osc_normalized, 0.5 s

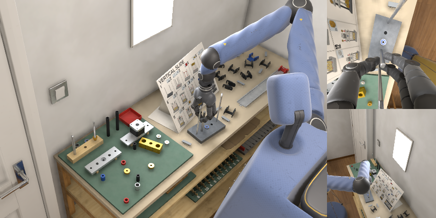R 558 -293 972, -5 -3 -100, -99 -9 5, 0, tips 0 -14 177, 15 14 178, -15 4 175. Base. Camera -219 916 2334, 47 -56 -68, -73 -69 6

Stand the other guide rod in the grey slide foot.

[0.000, 0.000, 0.000, 0.000, 0.000, 0.000, 0.80, 0.000, -0.039, 0.002, 0.000, 0.022, 0.002, 0.000, 0.073, 0.016, 0.000, 0.000, 0.000]
